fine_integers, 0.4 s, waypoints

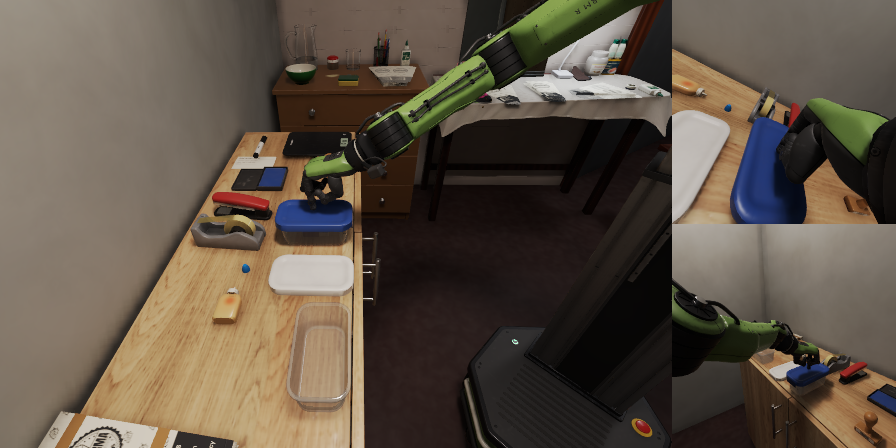R 434 -586 886, 19 -17 -97, 54 -81 24, 0, tips 21 44 80, 17 48 124, 6 43 74, -10 40 66. Camera 795 -100 1327, -51 -58 -64, -74 67 -3
43397,-58623,88594,27902,8542,2023,0,2091,4440,8038,1720,4774,12444,591,4316,7422,-1011,3995,6593

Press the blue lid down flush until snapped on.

43329,-58718,86375,26946,10702,1923,0,2085,4431,8031,1687,4725,12413,589,4316,7413,-1009,3996,6582
